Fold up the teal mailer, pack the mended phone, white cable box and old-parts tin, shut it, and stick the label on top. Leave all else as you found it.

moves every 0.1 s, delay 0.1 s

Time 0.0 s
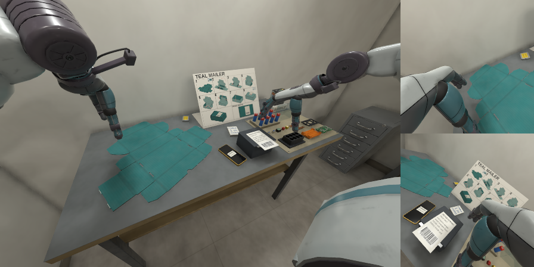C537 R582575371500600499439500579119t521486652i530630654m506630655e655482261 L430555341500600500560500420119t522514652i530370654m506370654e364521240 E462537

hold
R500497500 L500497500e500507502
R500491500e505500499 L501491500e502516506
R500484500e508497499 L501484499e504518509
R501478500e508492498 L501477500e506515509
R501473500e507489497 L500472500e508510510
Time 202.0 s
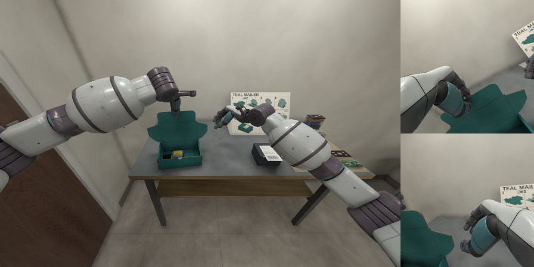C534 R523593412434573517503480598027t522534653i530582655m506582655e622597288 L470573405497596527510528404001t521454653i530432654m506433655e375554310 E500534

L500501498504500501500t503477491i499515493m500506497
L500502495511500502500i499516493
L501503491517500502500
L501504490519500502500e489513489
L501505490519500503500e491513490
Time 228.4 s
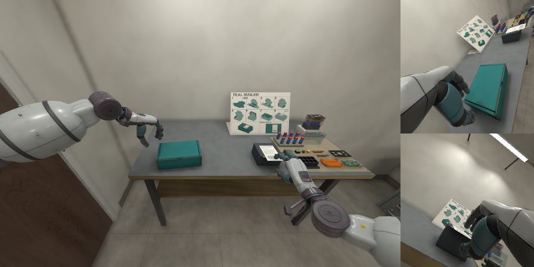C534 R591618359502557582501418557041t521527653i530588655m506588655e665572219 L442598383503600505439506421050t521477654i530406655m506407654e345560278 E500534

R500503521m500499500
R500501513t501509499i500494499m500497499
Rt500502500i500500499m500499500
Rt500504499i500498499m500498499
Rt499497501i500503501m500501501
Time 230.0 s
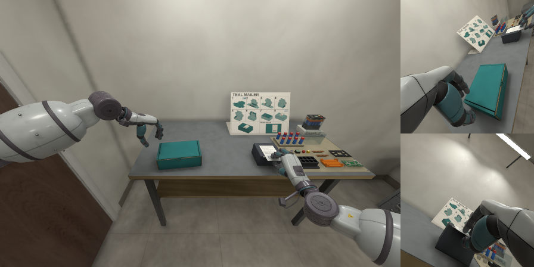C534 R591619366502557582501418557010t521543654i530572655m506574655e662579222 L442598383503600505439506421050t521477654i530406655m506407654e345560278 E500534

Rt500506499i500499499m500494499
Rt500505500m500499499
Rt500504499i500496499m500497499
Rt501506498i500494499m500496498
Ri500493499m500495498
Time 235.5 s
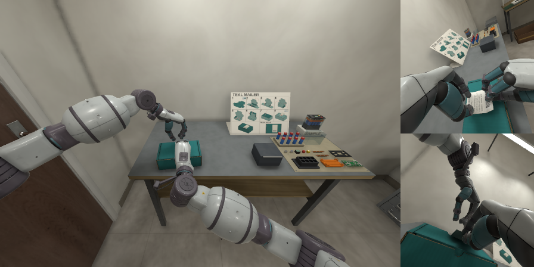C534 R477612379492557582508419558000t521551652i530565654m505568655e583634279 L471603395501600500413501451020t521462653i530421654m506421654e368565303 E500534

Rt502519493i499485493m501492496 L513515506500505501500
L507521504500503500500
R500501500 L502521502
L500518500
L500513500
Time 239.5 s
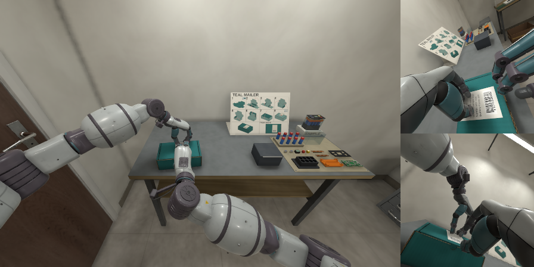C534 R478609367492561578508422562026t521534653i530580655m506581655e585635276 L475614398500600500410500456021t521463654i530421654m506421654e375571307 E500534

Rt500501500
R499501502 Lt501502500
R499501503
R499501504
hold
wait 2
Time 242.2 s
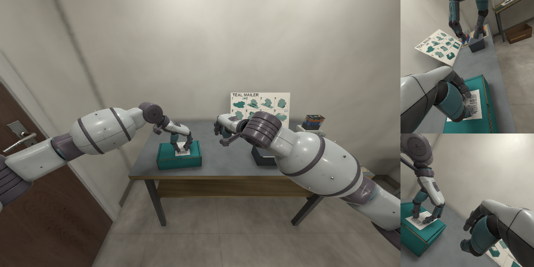C534 R522589374489591541475458587025t521535653i530580655m506581655e631595281 L476614386500600500410500456021t521463653i530421655m506421654e369570302 E500534

R500500501 L502493491
L502496482
L501507484
L500514494
L500513500
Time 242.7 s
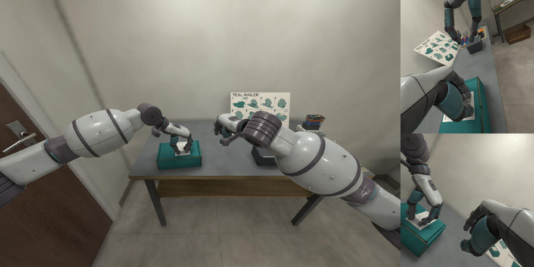C534 R522588374489591541475458587025t521535653i530580655m506581655e631595281 L477614381500600500410500456021t521463653i530421655m506421654e366571300 E500534

L500509501
L500501501
L499490501e497492500
L492474499501496499500t500501500
L484462496501491499500
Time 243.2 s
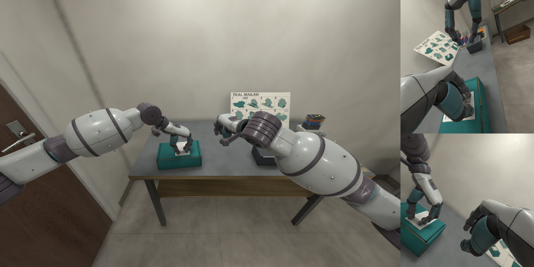C534 R522589374489591540475458587025t521535653i530580655m506581655e631595280 L477612380500600500410500456021t521463653i530421655m506421654e366570299 E500534

L473470492501486499500
L466483491502483499500
L462491491502482498500
L462493491501481498500e472489469
L463493491501481499500
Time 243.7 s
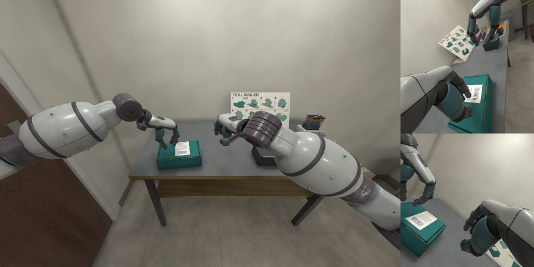C534 R522589374489591540475458587025t521535653i530580655m506581655e631595281 L461600377502600503426504432022t521463653i530421655m506421654e354564288 E500534

L463492490502481499500
L463493490502481499500
L463493490501481499500
L463493491501481499500
L466494492501482499500
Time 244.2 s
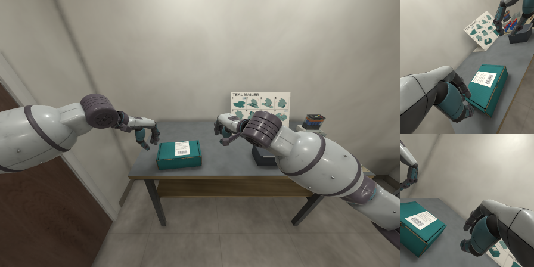C534 R522588374489591541475458587025t521535653i530580655m506581655e631595281 L441596372503600507455508411022t521463653i530421655m506421654e341559272 E500534

L479496495501489500500
L492498498
hold
L501501501
hold
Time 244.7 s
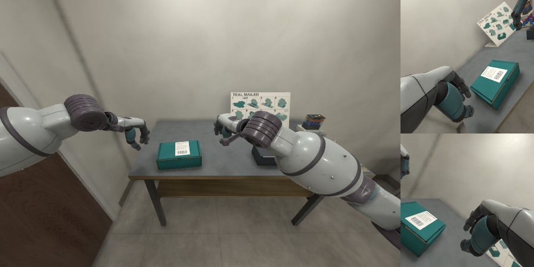C534 R522588374489591540475458587025t521535653i530580655m506581655e630595281 L433594370503600508467509406022t521463653i530421655m506421654e337557265 E500534

hold
R500500499
R501500498
hold
hold
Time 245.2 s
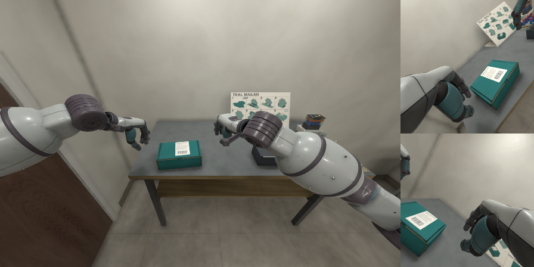C534 R523588374489591541475458587025t521535653i530580655m506581655e631595280 L433594371503600508467509406022t521463653i530421655m506421654e337557265 E500534

hold
hold
hold
hold
hold
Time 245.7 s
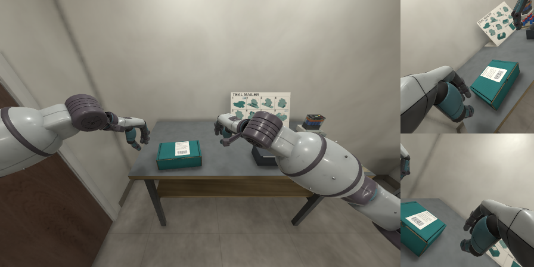C534 R523588374489591541475458587025t521535653i530580655m506581655e631595280 L433594371503600508467509406022t521463653i530421655m506421654e337557265 E500534

hold
hold
hold
hold
hold
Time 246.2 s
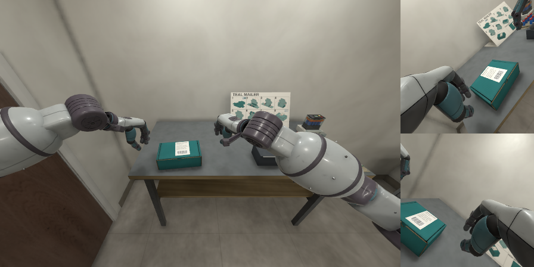C534 R523588374489591541475458587025t521535653i530580655m506581655e631595280 L433594371503600508467509406022t521463653i530421655m506421654e337557265 E500534

done
